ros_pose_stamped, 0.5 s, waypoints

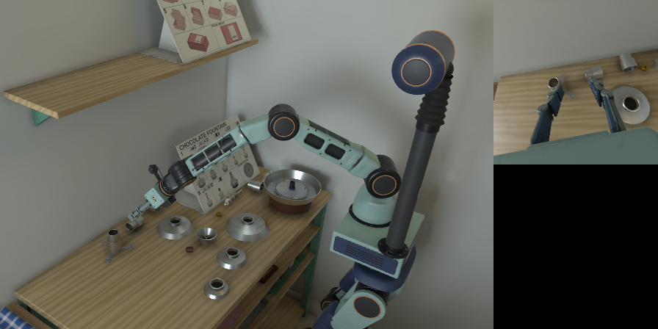R 740 341 933, 65 6 -75, 10 -100 1, 62. Base. Camera -222 1291 1897, 43 -75 -50, -85 -53 6
pose: {position: {x: 0.7400, y: 0.3412, z: 0.9325}, orientation: {x: -0.935, y: -0.047, z: -0.351, w: 0.014}}
gripper: {position: 0.0615}
base: {forward: 0.0000, left: 0.0000, turn_left: 0.000}

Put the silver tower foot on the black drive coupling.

pose: {position: {x: 0.7836, y: 0.4153, z: 0.9063}, orientation: {x: -0.917, y: -0.193, z: -0.340, w: 0.071}}
base: {forward: -0.0002, left: 0.0000, turn_left: 0.000}
